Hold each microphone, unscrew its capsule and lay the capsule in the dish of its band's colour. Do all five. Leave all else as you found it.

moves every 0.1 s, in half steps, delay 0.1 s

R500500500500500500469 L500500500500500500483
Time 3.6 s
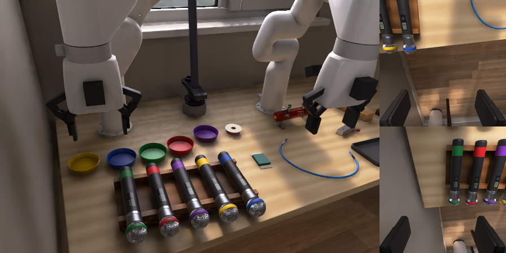C532 R459584373500600500596500530089e475516478 L579581381500600500595500530089e601520486

R511508506 L495500503501498504500
R530518513498500500500 L487500508502498512500
R558534526 L478500512506496523500
R581546534496500497500 L468500519508492534500
R595558540496500497500 L461500524511490540500
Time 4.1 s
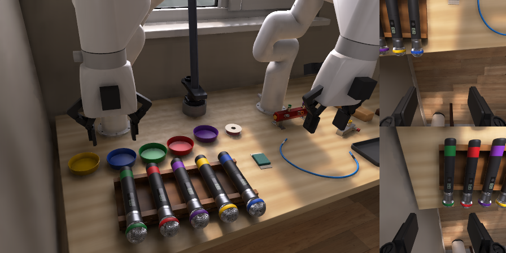C532 R467588376500600499595500530067e478518482 L576581383489599502594510532072e602520487

R596562543496500497500 L459498526513490545500
R594566542496502497500 L455498527512492547500
R592568542494502497500 L455500527514490547500
R585572539494500497500e522526538 L453498529516490549500
R576574533494500497500 L450498530518492550500
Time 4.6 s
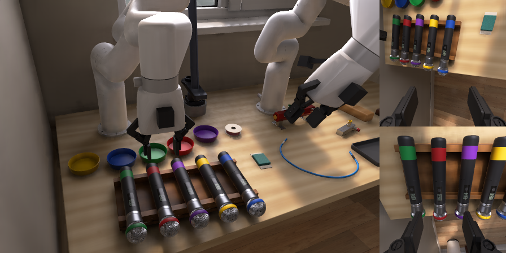C532 R491605387502600495596499529058e483523494 L565580390452587510581540543072e607519489

R560576526494500497500 L453498529520492550500
R547574520494500497500 L453496529520492550500
R526562513 L464498522517494541500
R515546507496500497500 L473498518511496530500
R502526500 L482498509507498519500
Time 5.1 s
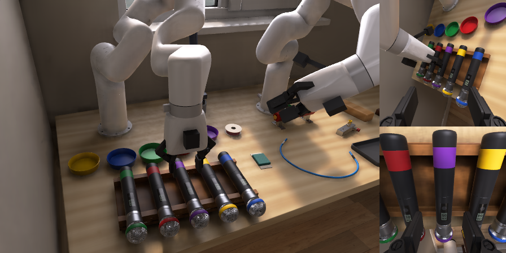C532 R504622392504600492596499529058e488529498 L554580396422560517559560555072e613520489

R502510500498500498500 L493500505
R500500498
hold
hold
R500518500
R502540500
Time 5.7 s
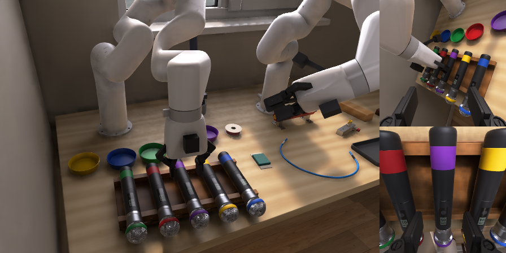C532 R504625392505599491596498529058e488529497 L553580397419555518555562556072e614521489

R502560500
R502564498
R500554500
R500536500
R500516500
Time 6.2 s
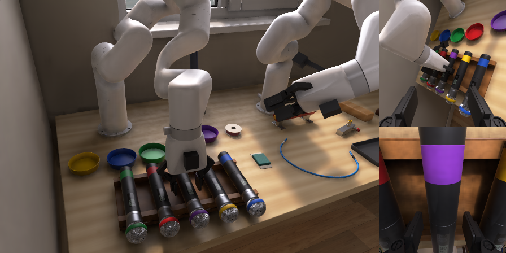C532 R505638392505600491596498529058e492532493 L553580397419555518555562556072e614521489

hold
hold
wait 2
R500500500500500500460
R500500500500500500460
R500500500500500500460
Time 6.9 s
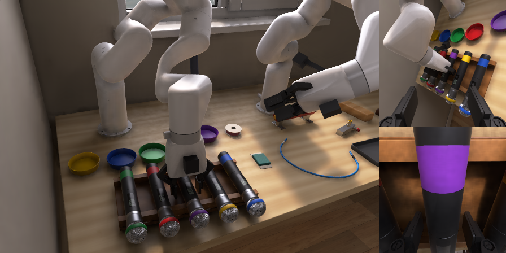C532 R504640392505599491596498529058e493533492 L553580397419555518555562556072e614521489

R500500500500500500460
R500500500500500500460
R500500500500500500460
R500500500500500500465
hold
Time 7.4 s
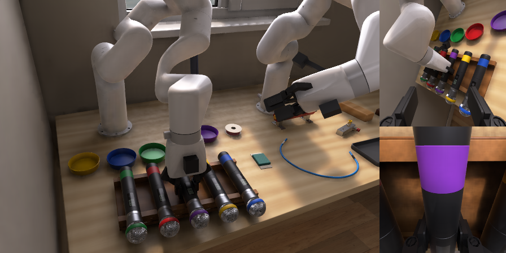C532 R505640392505599491596498529035e493533492 L553580397419555518555562556072e614521489

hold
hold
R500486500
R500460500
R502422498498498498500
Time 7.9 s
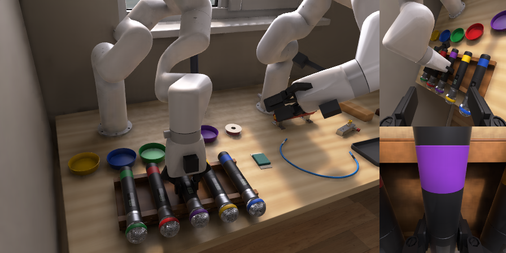C532 R504638393505599491596498529035e493533492 L553580397419555518555562556072e614521489

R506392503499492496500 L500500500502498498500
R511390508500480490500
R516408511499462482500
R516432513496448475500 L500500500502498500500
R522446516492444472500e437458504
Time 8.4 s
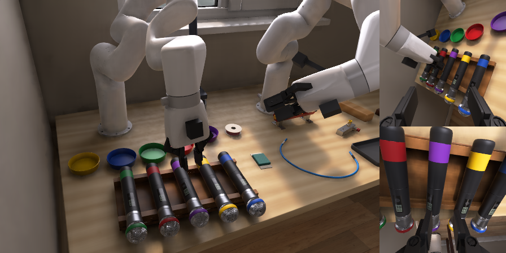C532 R507614394517598491588489546027e481524499 L553580397419556518555561558072e614521489

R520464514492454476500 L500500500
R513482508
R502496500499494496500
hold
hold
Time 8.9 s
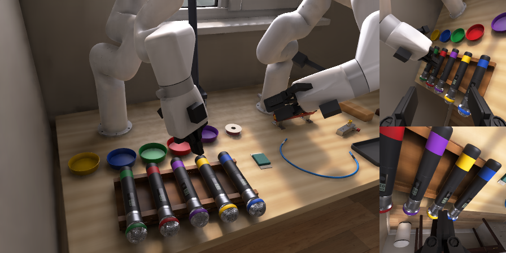C532 R510608396532595492571482568000e471517500 L553580397419555518554561558072e614520489

R491516494503514507540 L494504497504498503500
R481536491506530515540 L489508494507494505500
R472560487506548523540 L484514489511492506500
R472570485504556527540 L480514486511490508500
R477564490502548523540 L482514489509492508500
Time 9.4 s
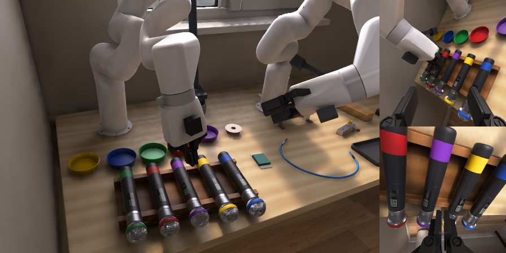C532 R506617394518598490587489548007e477520499 L550581396416552517550559564072e615522488

R489544494501534516540 L489510492507494505500
R494522497501518508538
hold
hold
R500500502498500500500
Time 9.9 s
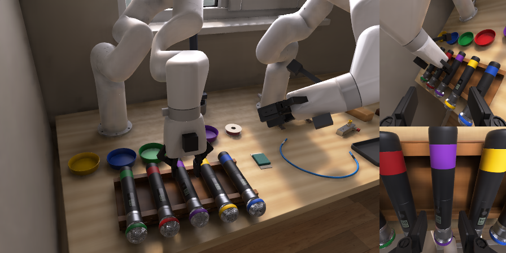C532 R504625393506599489596497529051e486527498 L548583394414548517546558568072e615524486

hold
R500500500
R500508498
R502528500
R502548502
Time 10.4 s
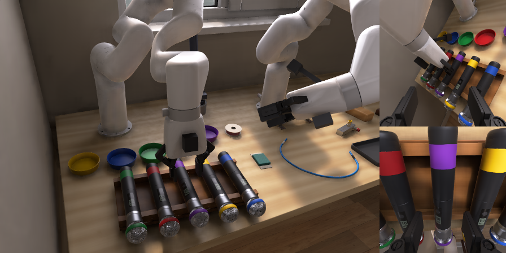C532 R504626393506599488596497529058e486528499 L548583394414548517546558568072e615523486

R502564502
R500560500500500500500
R500544502
R500524500
hold
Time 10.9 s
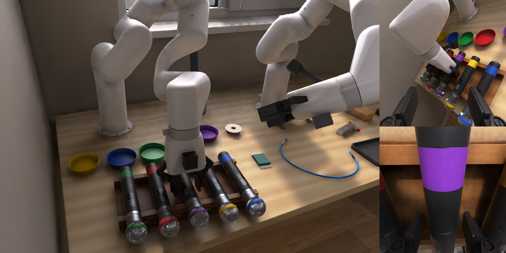C532 R504639393506599488596497529058e491530493 L548583394414548517546558568072e615523486

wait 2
R500500500500500500460
R500500500500500500460
R500500500500500500460
hold
R500500500500500500460
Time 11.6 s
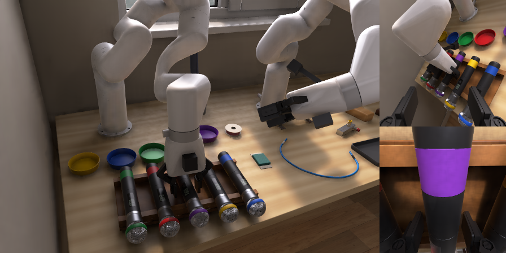C532 R504640393506599488596497529054e491531493 L548583394414548517546558568072e615523486

R500500500500500500460
R500500500500500500462
hold
hold
hold
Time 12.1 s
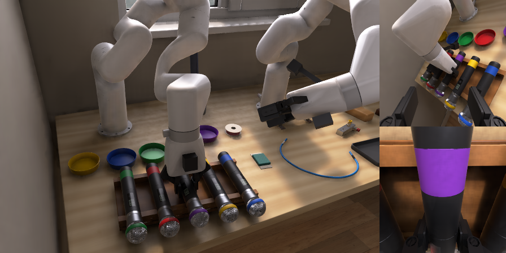C532 R504640393506599488596497529035e491531493 L548583394414548517546558568072e615523486

R500496500
R500474500 L498500500
R500444498 L498502500
R502408498498496498500 L496502501
R504386503501488496500 L494504501
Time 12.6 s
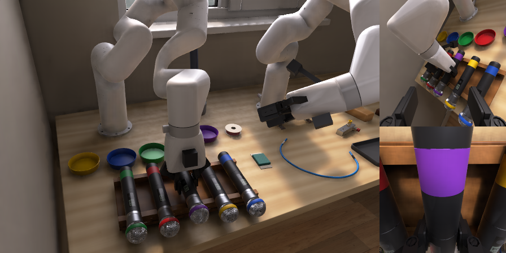C532 R504635393506599488596498529035e489529495 L548583394414548517546558568072e615523486

R507394505500470488500e445462527 L493502503498502502500
R509416508499454482500 L494502501
R509442510496444477500 L496502501
R512452510492444474500 L494504501498500500500
R514466513490444476500
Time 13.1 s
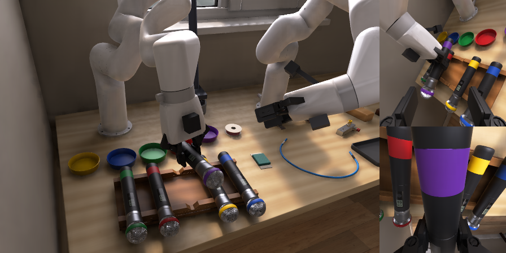C532 R506612395521597490582488555035e475520500 L547584395414548517546559567072e615524485

R514472513486444475500 L496502501
R514480513484446473500e457478493 L496502499
R516486515480446472500e463482492 L494502501498502500500
R518494515478448474500e465484488 L494502501
R516496515478454476500e470486487 L496502501
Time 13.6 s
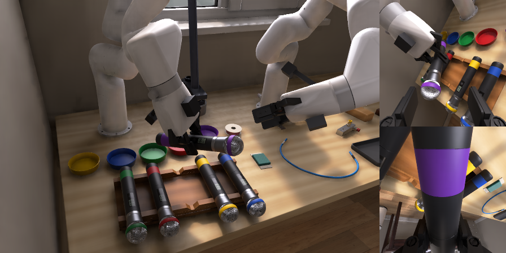C532 R509606398546589495543483589035e463513498 L545585395414548517546559566072e615524485

R512498512483466481500e480490488
R510500512488478486500 L498502500
R509500508
hold
R500498500500498500500 L500500500
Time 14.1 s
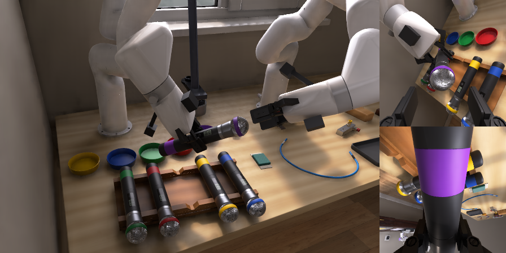C532 R512606401559580497515492599035e458511496 L545585395414548517547560565072e615524485

hold
hold
L485510504
L468520509498500502500
L449528514
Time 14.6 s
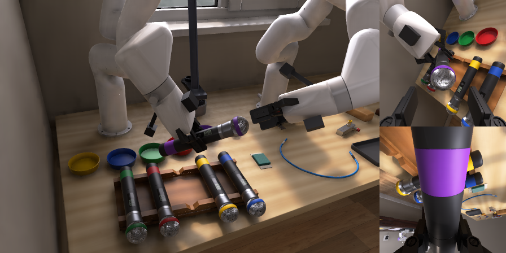C532 R512606401559580498514492599035e458511496 L544586395414549517546560565072e614524485

L447530511
L456524509
L470518507
L490506500500498500500
hold
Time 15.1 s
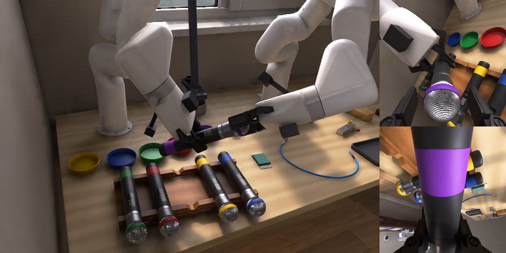C532 R512606401559580498514492599035e458511496 L533592397414548516546561565072e612524484

hold
hold
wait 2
L500500498500500500460
L500500500500500500460
L500500500500500500460
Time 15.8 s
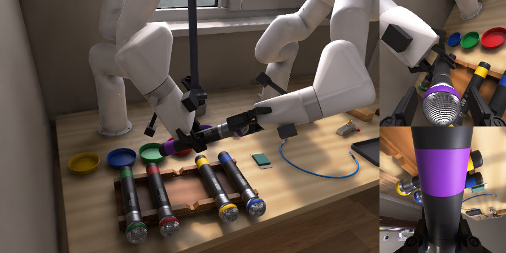C532 R512606401559580498514492599035e458511496 L532592398414548517546561565072e612524483

hold
L500500500500500500460
L500500500500500500460
L500500500500500500460
L500500500500500500490
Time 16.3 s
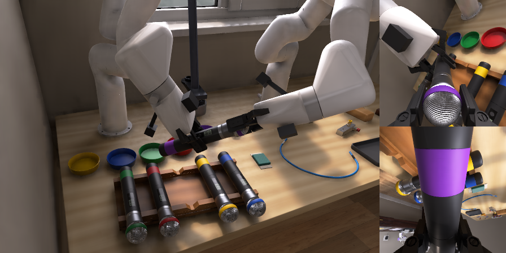C532 R512606402559581498514492599035e458511496 L532592398414548517546561565047e612524484

L500500500500500500490
L500500500500500500490
R500498500 L500500500506496499500
L500500500542476491500
R500498500498502498500 L500500500584454484500
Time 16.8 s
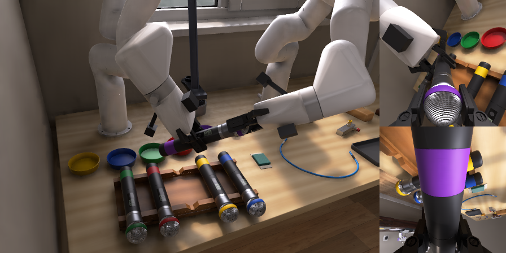C532 R512606402559581499514492599035e457511496 L532592398414548517546560566046e612524484

L500500500607440479500
L500502500611438478500
L500502500609438480500
L500502500609440480500
L500500500609440478500
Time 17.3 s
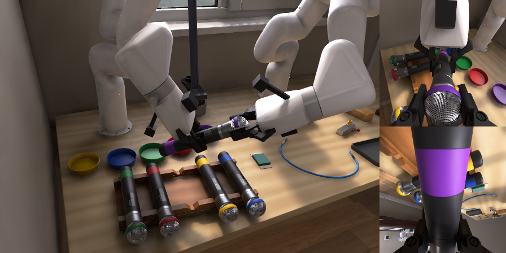C532 R512606402559580498515492599035e458511496 L532592398414547517507479597046e608523484

L500500500611438478500
L500500500609438478500
L500502500609440480500
L500502500609440478500
L500500500609440478500
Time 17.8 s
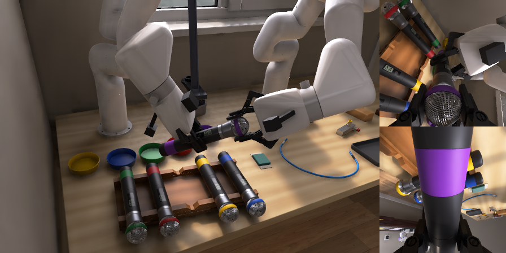C532 R512606402559580498515492599035e458511496 L532592398413547516458414529046e604522484

L500500500609440478500
L500502500611440480500
L500502500611440480500
L500500500611440478500
L500500500609440478500
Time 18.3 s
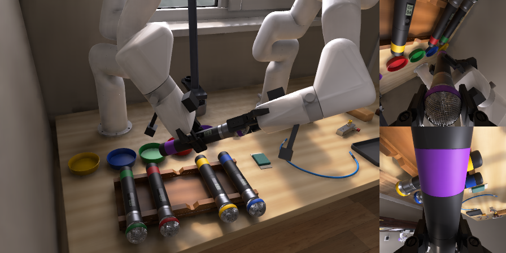C532 R512606402559581498515492599035e458511496 L533592398413547516457446428046e601521485

L500500500609440480500
L502500500609440480500
L502498498609440480500
L502498498609440480500
L504498499611440480500
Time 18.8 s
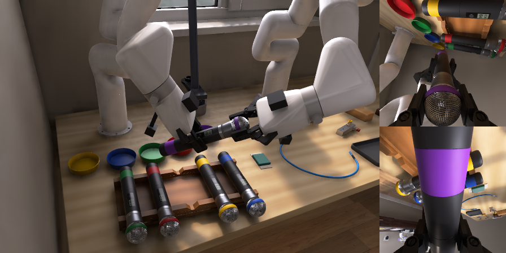C532 R513606402559581498515492599035e458511496 L533592398414548516504539408046e599521485

L504498499611440480500
L504498499603444481500
L504498499567462489500
L504500499527484496500
hold
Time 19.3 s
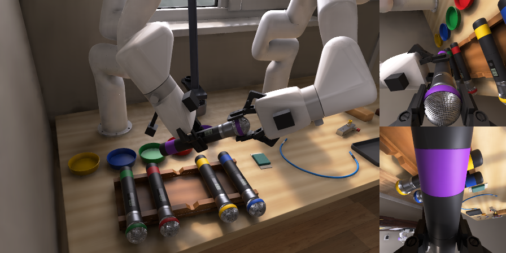C532 R513606402559580498515492599035e458511496 L533592398414548516545587480046e597520485

hold
L500500500494502501511
L498502500483510503500
L498502500449528512500
L498502500414548518500
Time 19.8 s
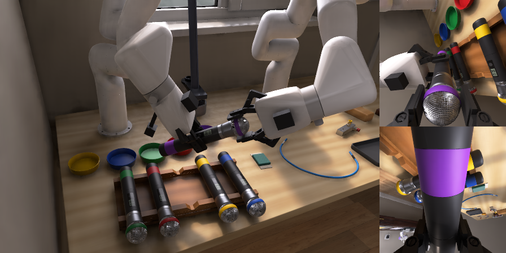C532 R512606401560580497515492599035e458511496 L533592398414548516543586473055e597520485

L498500500395558521500
L498498502391562520500
L500500500391560520500
L500498500389560522500
L500500500391560522500
